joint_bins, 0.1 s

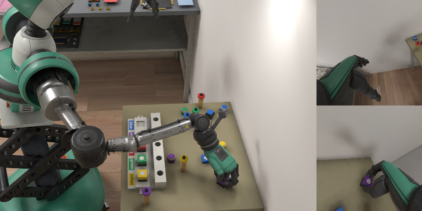R joints 40 83 -20 83 47 -77 69, 513 -659 30, 3 -4 -100, 35 -94 5, 24, tips 15 27 124, 23 66 125, 6 66 124, -10 43 56, -22 42 51. L joints 135 21 -79 96 83 -98 73, 510 -13 288, 0 0 -100, -100 0 0, 96, tips 15 12 123, 21 -106 124, 4 -106 125, -13 -107 122, -28 -104 102. Torso joints 131. Base. Camera 27 -1178 960, 32 67 -67, 91 -42 1

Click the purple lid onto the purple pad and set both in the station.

129 127 128 127 127 128 128 24 128 128 128 128 128 128 128 128 128 128 128 128 128 128 128 128 128 128 128 128 128 128 255 128 128 128 128 128 128 128 128 128 128 128 128 128 128 128 128 128 128 128
